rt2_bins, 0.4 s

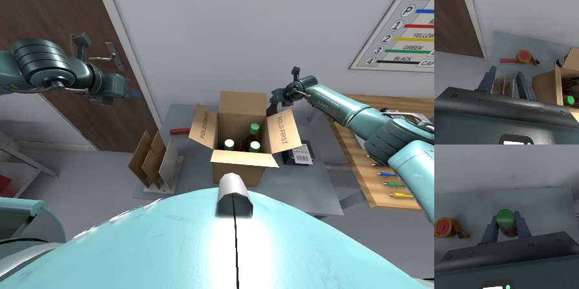R 739 -222 228, 66 14 -74, 20 -98 -1, 33. L 486 302 403, 68 -5 -73, -8 -100 -1, 44. Base. Head 5 52. Camera 104 6 682, 61 5 -79, 8 -100 0

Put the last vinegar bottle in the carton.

0 128 129 176 128 128 128 254 109 122 93 129 158 135 190 128 128 128 128 128
